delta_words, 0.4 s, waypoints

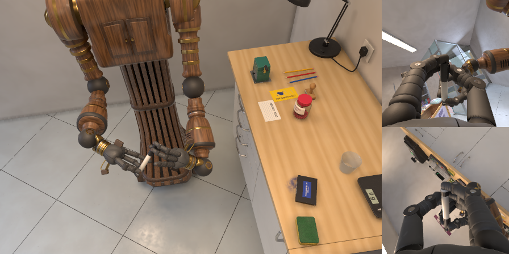R -269 1008 597, 84 26 -47, 14 73 66, 12, tips 0 -16 145, 23 1 143, 0 13 147, -23 77 145. L -207 950 647, -76 -66 -2, -40 43 81, 11, tips 0 14 144, 23 -2 145, 0 -15 147, -23 -84 143. Camera 1165, -6 79 62, 100 7 0

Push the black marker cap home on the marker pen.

R right 6 up 8 away 4 tipright 1 close 12t500510496i500499499m500490497r500501500 L left 4 down 5 near 4 tipaway 1 close 11t500492497i500503498m500510496r500495497
